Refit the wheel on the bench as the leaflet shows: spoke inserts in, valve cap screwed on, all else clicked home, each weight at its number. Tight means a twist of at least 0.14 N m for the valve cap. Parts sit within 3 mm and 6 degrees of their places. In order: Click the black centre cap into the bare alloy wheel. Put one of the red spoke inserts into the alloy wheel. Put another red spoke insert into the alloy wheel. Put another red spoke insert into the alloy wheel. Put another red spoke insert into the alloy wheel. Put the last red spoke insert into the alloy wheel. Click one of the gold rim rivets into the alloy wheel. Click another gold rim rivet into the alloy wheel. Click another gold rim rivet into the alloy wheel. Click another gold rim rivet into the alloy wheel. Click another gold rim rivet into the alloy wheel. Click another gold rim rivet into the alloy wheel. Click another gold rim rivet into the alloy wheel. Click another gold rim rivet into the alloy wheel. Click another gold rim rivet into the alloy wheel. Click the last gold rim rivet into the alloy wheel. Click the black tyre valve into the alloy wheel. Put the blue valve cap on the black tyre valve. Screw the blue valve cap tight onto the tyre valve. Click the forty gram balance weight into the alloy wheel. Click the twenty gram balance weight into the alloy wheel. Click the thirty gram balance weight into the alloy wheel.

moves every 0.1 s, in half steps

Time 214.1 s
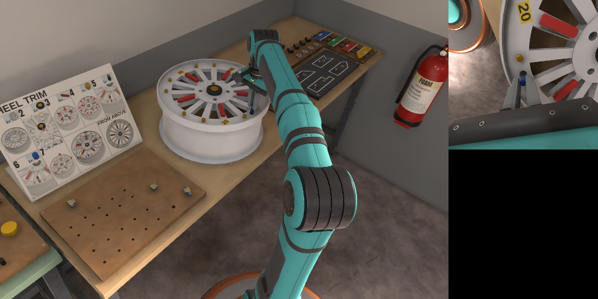C544 R535686492500600501435499576011

R500520497497616500500
R500520497497618500500
R499520497497618501500
R499520498498618501500
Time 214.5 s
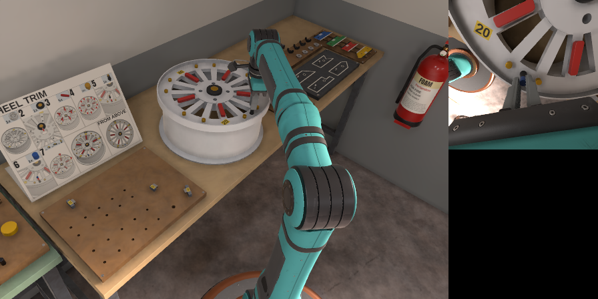C544 R535686492500600500502500600011

R500520498498616500500
R500520498498618500500
R499518496498614501500
R501498497500466500500
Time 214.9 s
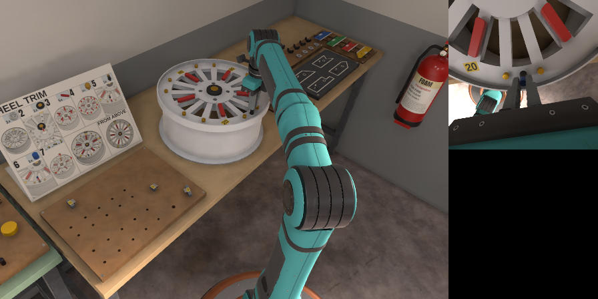C544 R535686492500600500564500576012

R500498497500426500500
hold
R501498497
hold
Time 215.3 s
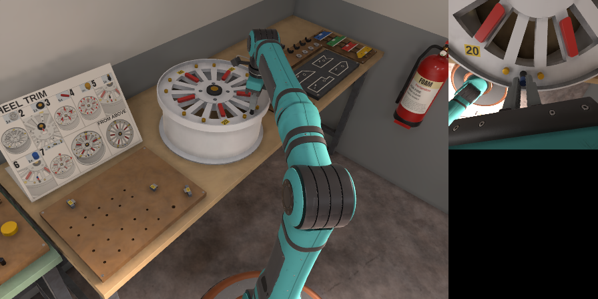C544 R535686492500600500532500595012

hold
R499498498502500499517
R499496498
R499494498
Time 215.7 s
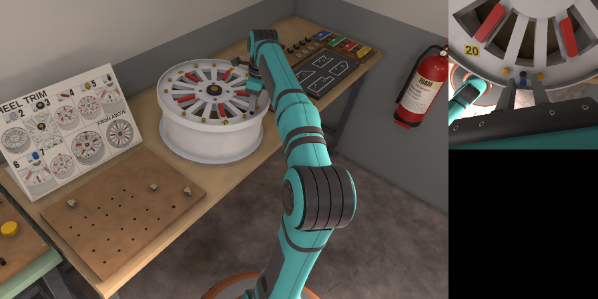C544 R535686492500600501532499595029

R501490497
R501478497
R498464494501498502500
R489446485501486502500
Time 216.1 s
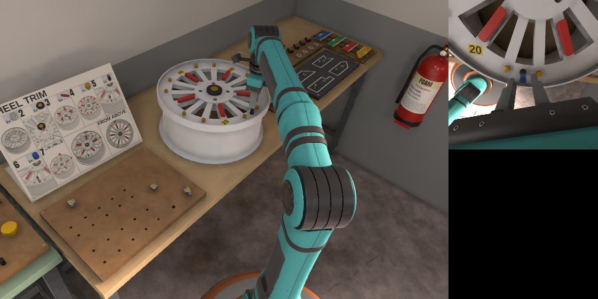C544 R535682492500600501531499595029

R477436468500470500500
R456438446500444500500
R439448427500422500504
R428464414500410500500
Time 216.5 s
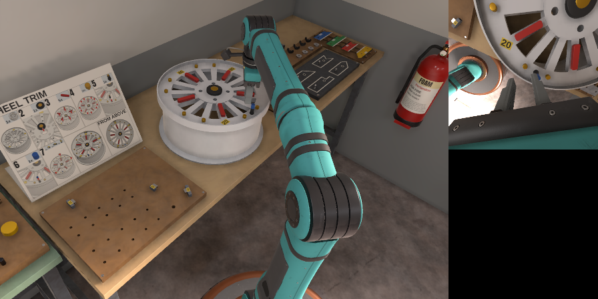C544 R527672482500600501495499600033

R426476409500406500500
R427492410500404500500
R426504408500404500500
R427514410499404502500
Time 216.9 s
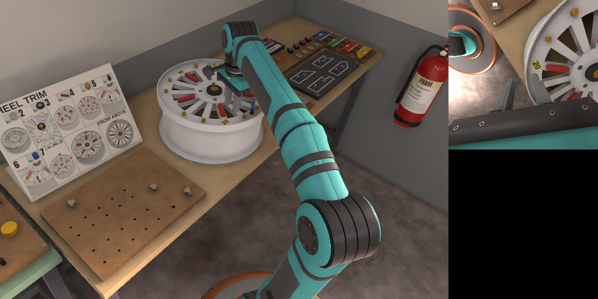C544 R514671466500600501439499580033

R426524409499404502500
R427536411499404501500
R426548411498404501500
R426564411498406501500
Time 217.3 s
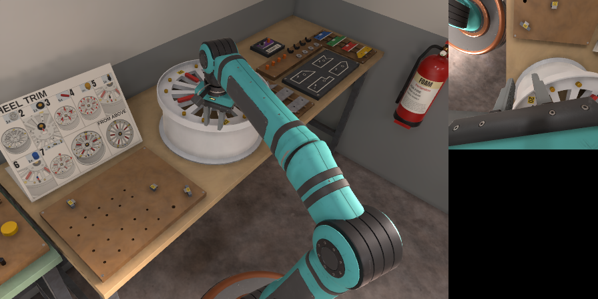C544 R500678451500600500405500531033

R428582413498406501500
R434600417500414502500
R441616427500424502500
R452628442500440502500
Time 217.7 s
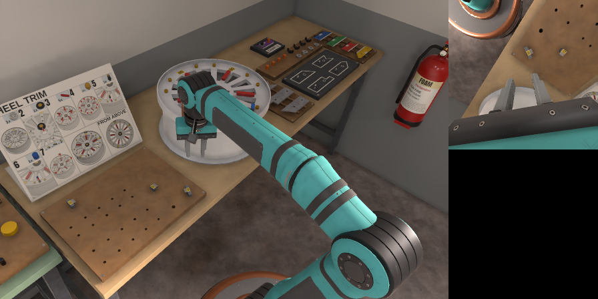C544 R489696437500600500402500479033

R465634456498454502500
R477624469500468502500
R487608481499482502500
R494586489499490502500
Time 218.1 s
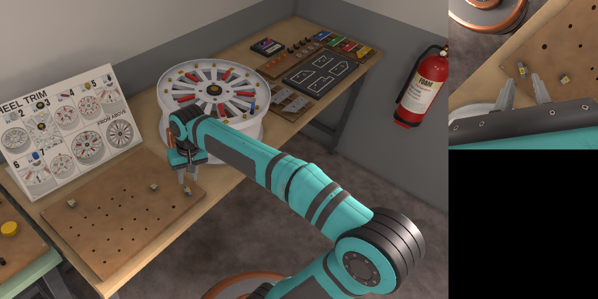C544 R484718432500600499408500461033

R498564495
R499536497
R501514498
hold
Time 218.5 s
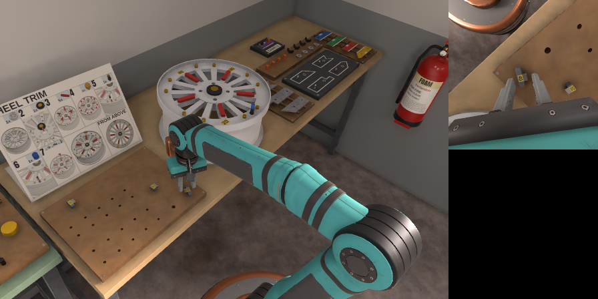C544 R484725431500600499408499460033

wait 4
R502498501
R502500501
hold
hold
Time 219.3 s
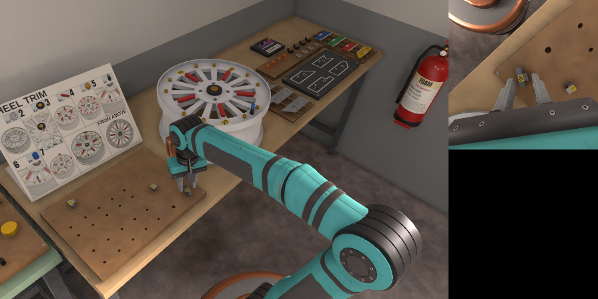C544 R484725432500600499408499460033

R503498499
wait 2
R502512501
R502524501
R502530501
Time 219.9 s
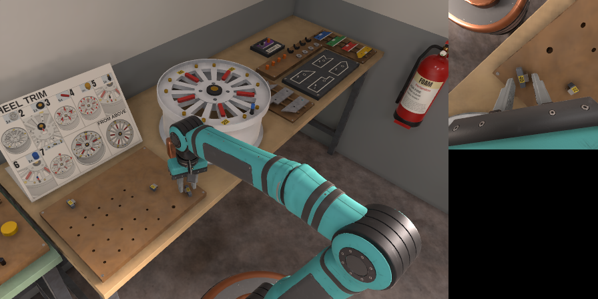C544 R484727432500600499408499460033

R502524501
R503514499
R501504498502500501468
hold
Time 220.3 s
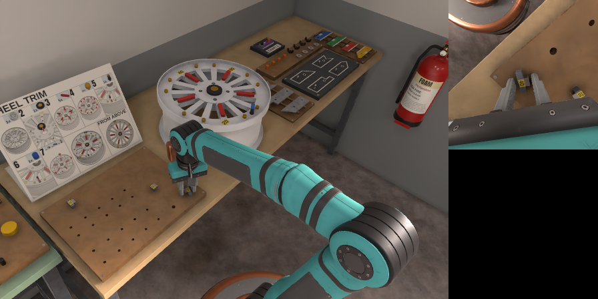C544 R484730432500600499408499460020

R501498498
hold
hold
R501488498
R501476498
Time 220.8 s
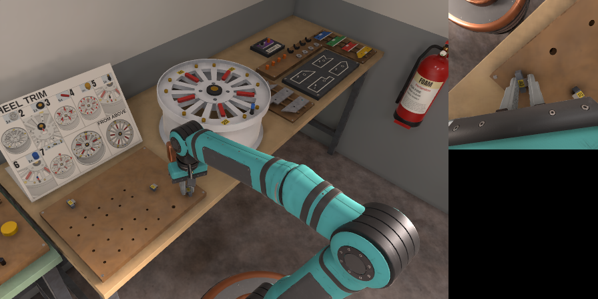C544 R484730432500600500408499460018

R501452498
R502428501
R501396507
R498374519498504499500
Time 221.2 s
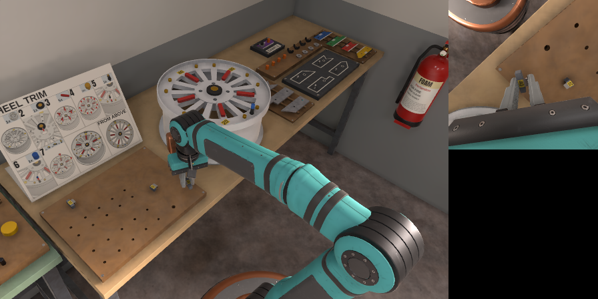C544 R484719432499600500408499460018

R492366542498512499500
R488372569498520499500
R484386597500526500500
R483402615500530500500
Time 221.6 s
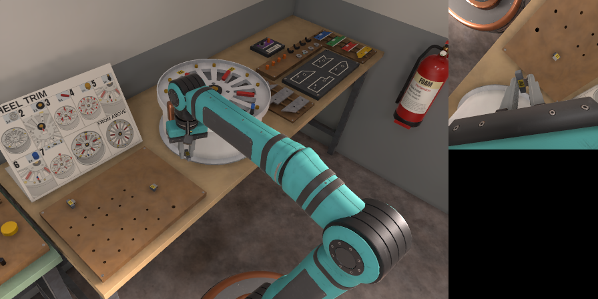C544 R482696443499600499405499470018

R482418629501532498500
R480430635501536498500
R478440640500538498500
R477448644502538500500
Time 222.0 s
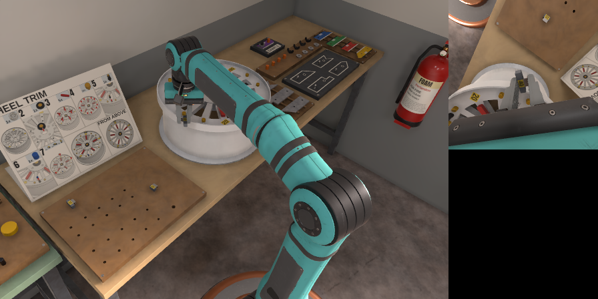C544 R478682467499600499400499491018

R478458649502538500500
R476466649502540500500
R477474652500540500500
R477478652500540500500
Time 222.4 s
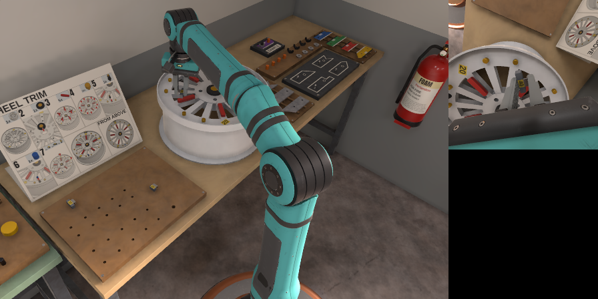C544 R474675493499600499401499515018

R476486653500540500500
R475492652502540500500
R476502652502540499500
R476508650502540499500
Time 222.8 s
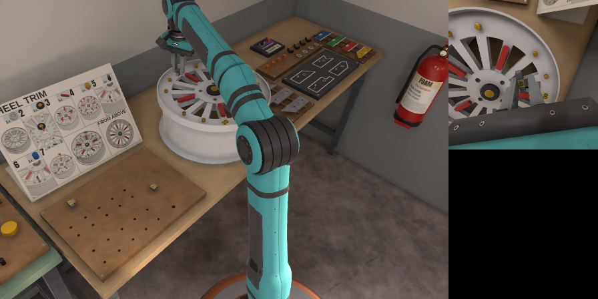C544 R470673521499600500408499539018

R476520646500540500500
R478532638500536500500
R481544612500530500500
R486552585502524499500
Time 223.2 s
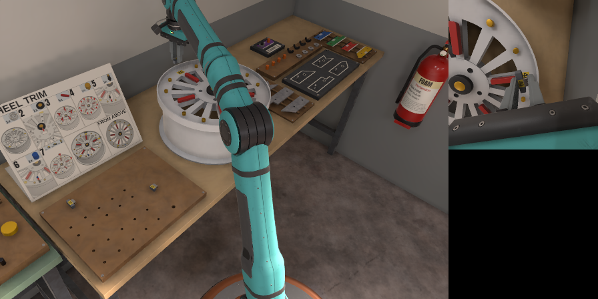C544 R466679546499600499419500558018

R491548553
R495540526503508500500
R497526510
hold
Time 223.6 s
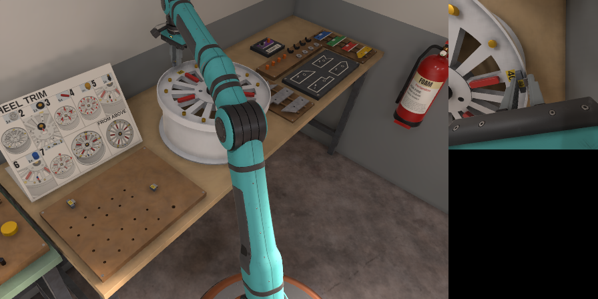C544 R465687553499600500423499564018

R499500498500500500500
hold
hold
hold
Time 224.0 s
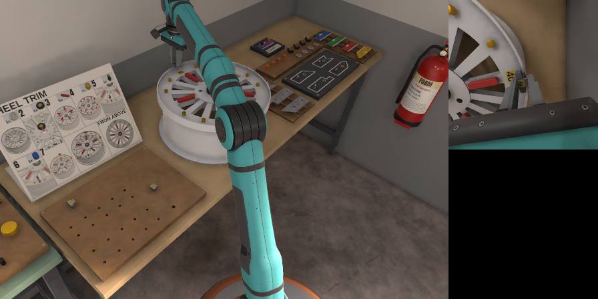C544 R464687553499600500423499564018

hold
hold
R499494496
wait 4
R502506496
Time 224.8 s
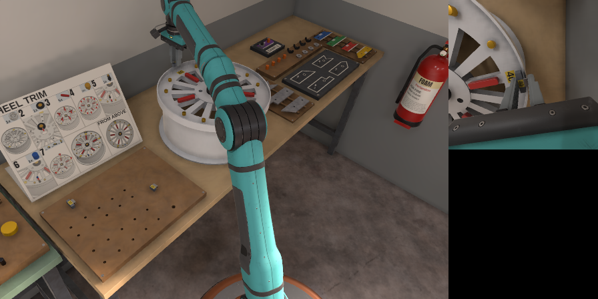C544 R464687553499600500423499564018

R502514493
R501514494
R499508498
R497510500
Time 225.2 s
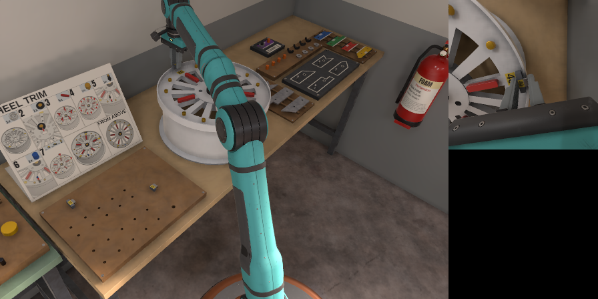C544 R464689553499600500423499564018

R499516498
R500522497
R500522497
R499520498
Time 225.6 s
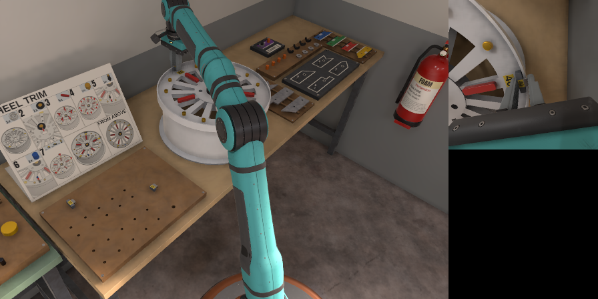C544 R464692553499600501423499564018

R499520498
R499512498
R499504498
R499496498
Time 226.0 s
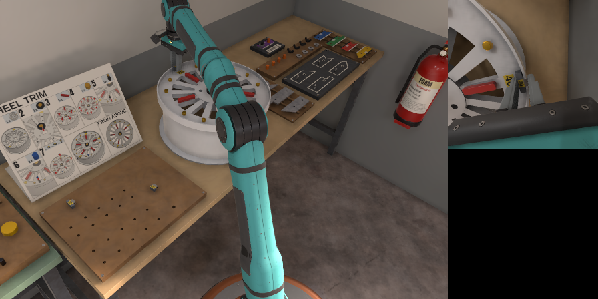C544 R464692553500600500423500564018

R499490498
hold
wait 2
R499492498501500502514
R499494498
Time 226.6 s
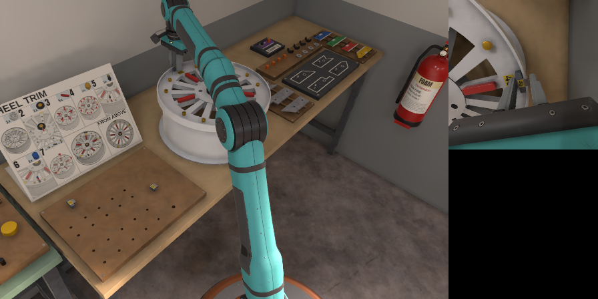C544 R464691553499600500423499564032

hold
R500496497
R501484494
R499472493
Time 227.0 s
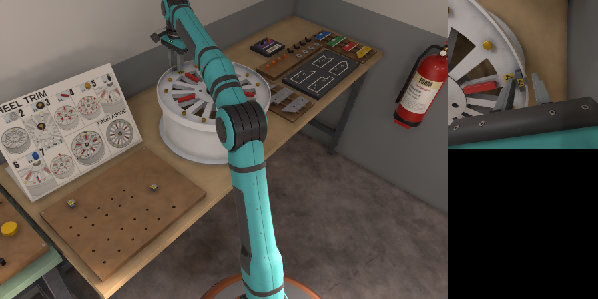C544 R464690553499600500423499564032

R499452480500494500500
R498438463500486500500
R497434423500472500500
R495442388500458500500
